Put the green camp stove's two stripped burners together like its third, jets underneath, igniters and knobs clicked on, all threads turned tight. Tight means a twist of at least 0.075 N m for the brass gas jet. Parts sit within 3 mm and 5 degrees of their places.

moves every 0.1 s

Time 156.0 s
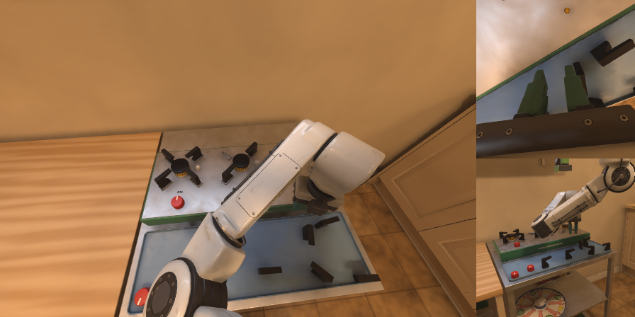C554 R547613285500600501597500477027e482579241 E510554

R519521468499494500500
R512516481
R505507492
R501502498
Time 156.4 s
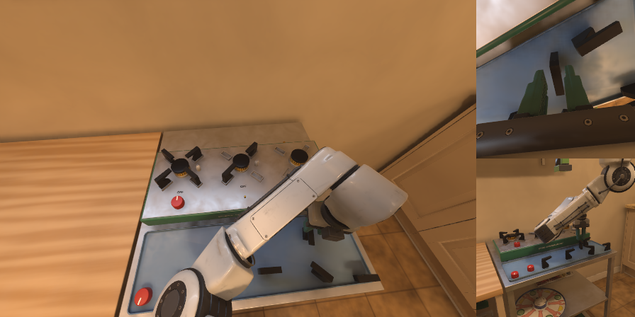C554 R553619276500600500598500482027e483584237 E510554

hold
hold
hold
R500510500
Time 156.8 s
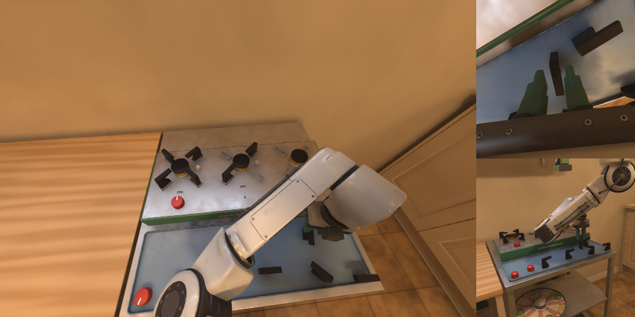C554 R553620276500600500598500482027e483584237 E510554

R501520500
R501521500
R500514500
R499507500
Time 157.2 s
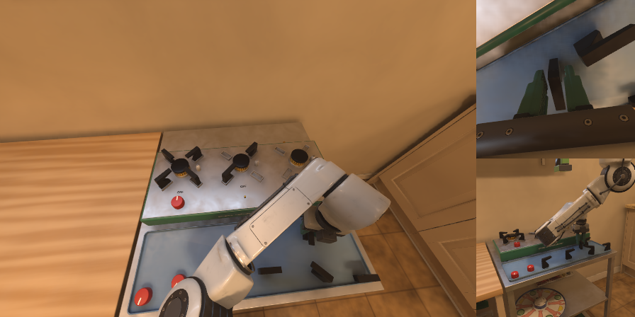C554 R553627276500600500598500482027e484586234 E510554

hold
hold
R500500500500500500473
hold
hold
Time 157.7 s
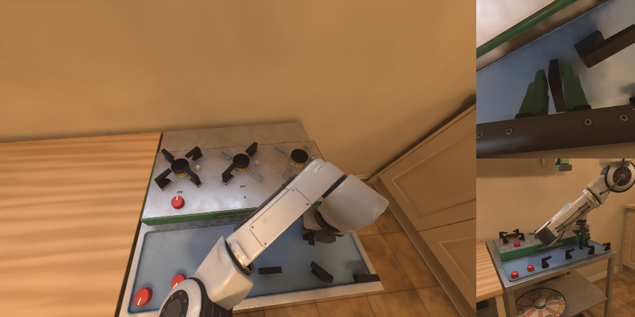C554 R553628276500600500598500482020e484587234 E510554

hold
hold
hold
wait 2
R501484502500501500500
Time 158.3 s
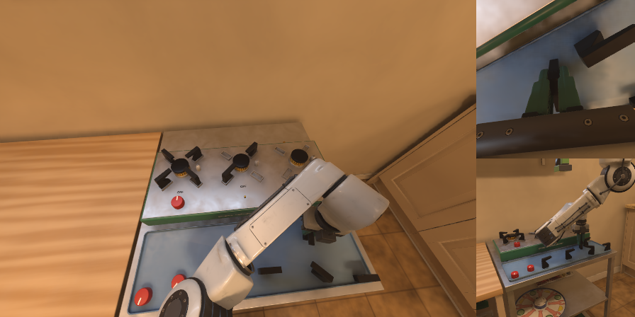C554 R553628276500600500598500482014e484587234 E510554

R502467507500502500500
R503457520500505500500
R506456533500509500500
R508461544500511500500
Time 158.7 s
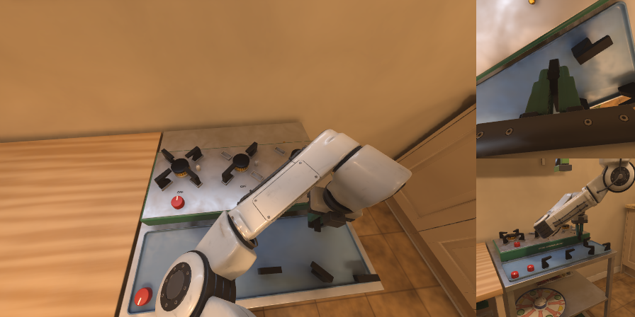C554 R554612284500600500597500475014e485579246 E510554

R509468551500511500500
R510475555501512499500
R510480557501513499500
R510486558501513500500e523474531
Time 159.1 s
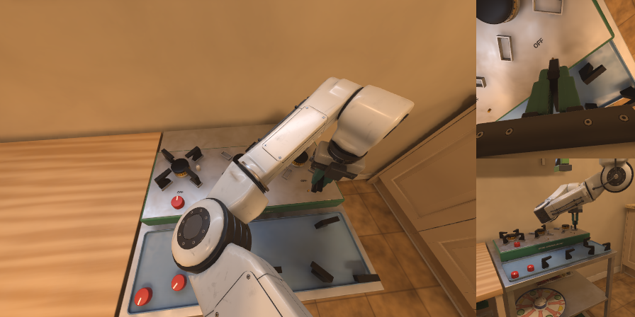C554 R558601307501600499591499458014e492565263 E510554

R510490560501512500500e530484528
R511494560501512500500e537493525
R510499560501511500500e542497523
R509507558501510500500e543498520
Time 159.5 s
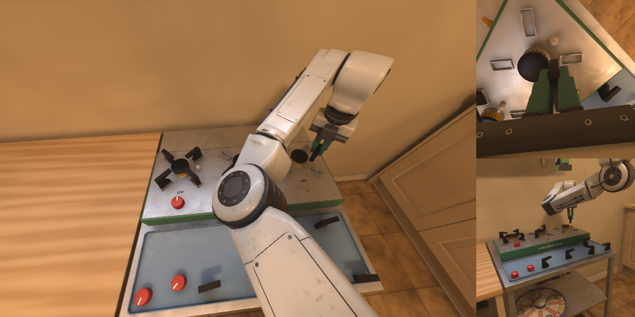C554 R563598332501600499582499443014e507560274 E510554

R508515552501508501500e541498516
R505522533e528501509
R501524516e513506501
R498516505
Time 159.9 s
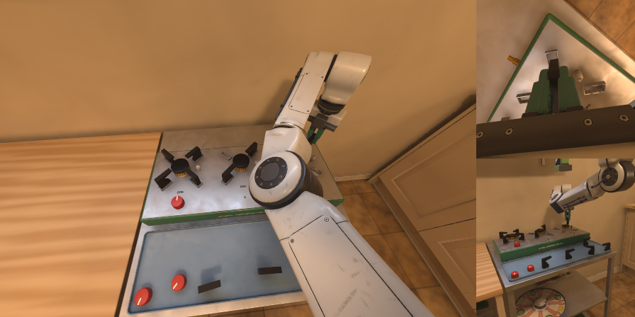C554 R566605347500600499578499437014e520560279 E510554

R499506501
hold
hold
R499503500500501500500
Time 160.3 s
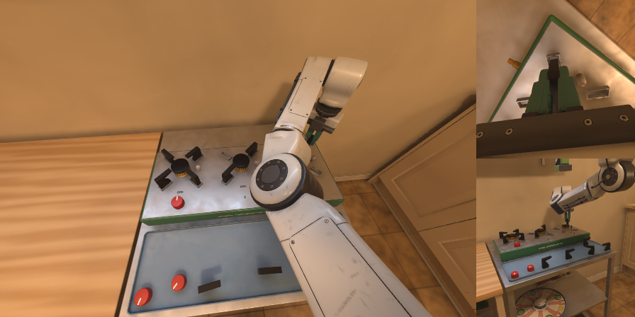C554 R566607347500600500578500437014e520561279 E510554

R499505500
R500506500
R500506500
R500507500
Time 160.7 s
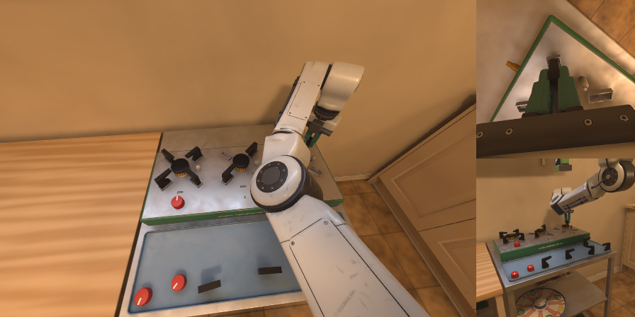C554 R565610348500600500577500436014e521562278 E510554

R500507500
R500504500
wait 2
R500502499500500500510
R500502499500500500508
hold
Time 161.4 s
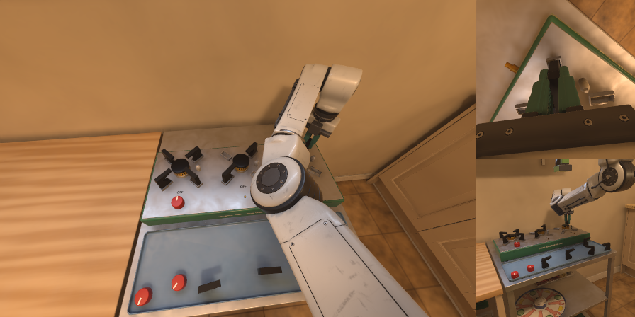C554 R565611348500600500577500436014e521562278 E510554

hold
hold
hold
R500494500
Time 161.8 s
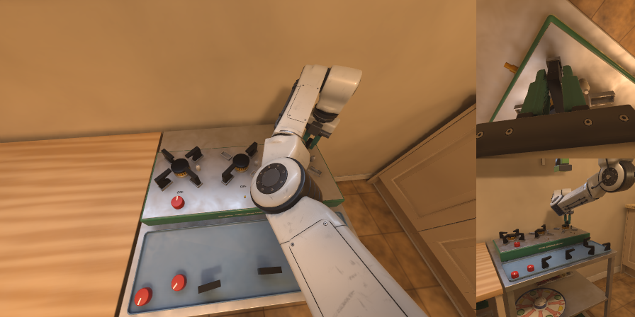C554 R565612347500600500577500436022e521563278 E510554

R500480500
R501472493500501500500
R503474480500502500500
R507483465500506500505
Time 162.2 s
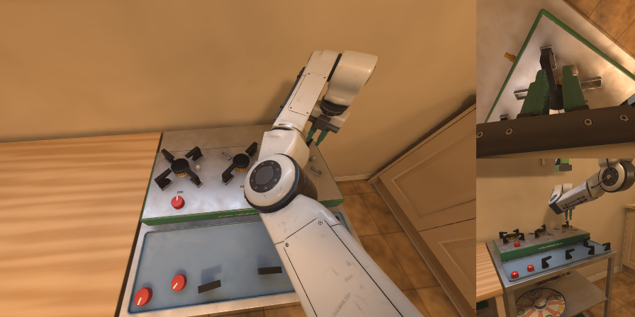C554 R566602344500600500576500435022e518560278 E510554

R510491450500510500500e482522484
R511498441500513500500e483527481
R511502439499514500500
R512505439499515500500e482515483
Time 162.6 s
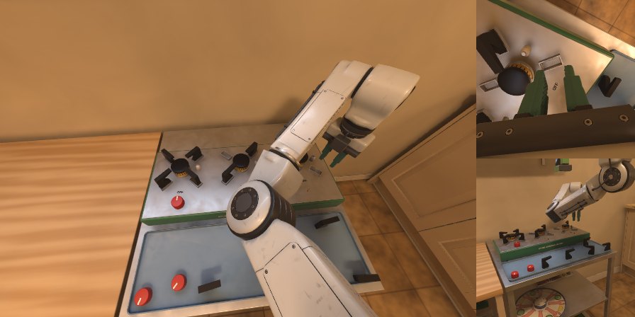C554 R571601318500600501562501422027e510570271 E510554

R512508439499516500500e484513484
R512509439499517500500e487512485
R512510439499518500500e488507489
R512511439499518500500e491508490
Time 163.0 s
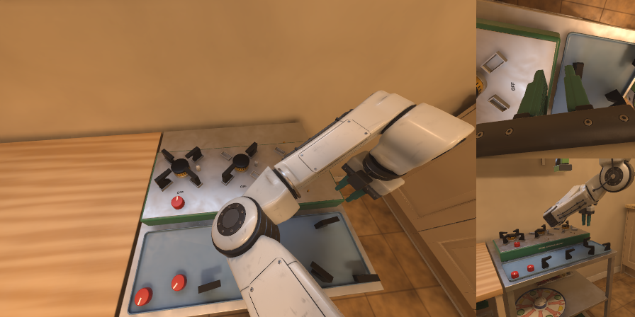C554 R576605293500600501541501409027e504574265 E510554

R511512439499517500500e496512489
R512513439499516500500e496505494
R512515440499515500500e498504496
R511517441499514500500
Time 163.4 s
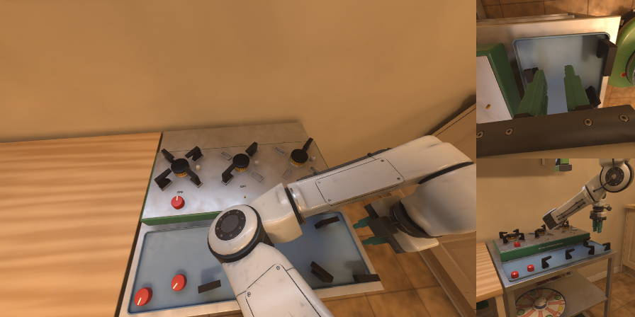C554 R581611268500600501519501402027e502577262 E510554

R511519442499513500500
R510519450499510500500
R508519464499506500500e506505499
R504515478e501495505
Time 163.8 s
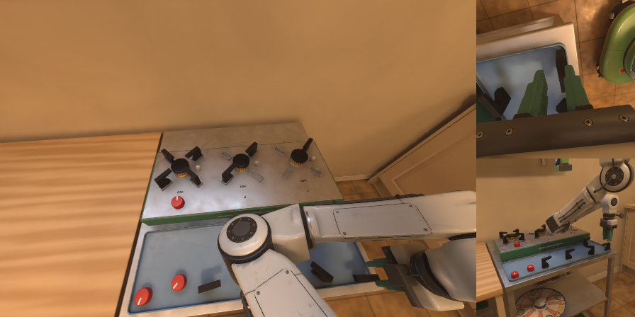C554 R584618250500600500507500400027e505583259 E510554

Re500495504
hold
R501499500
hold
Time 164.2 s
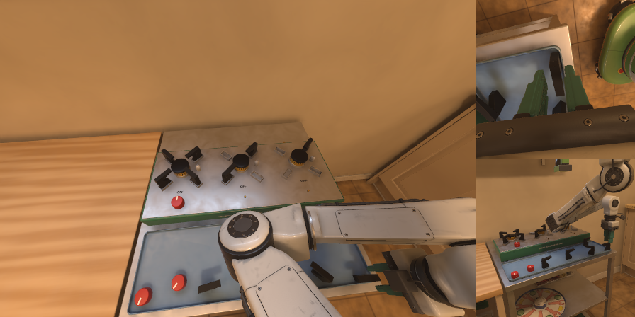C554 R585620248500600500507500400027e505581260 E510554

R500506499
R500516499
R500520500
R500517500
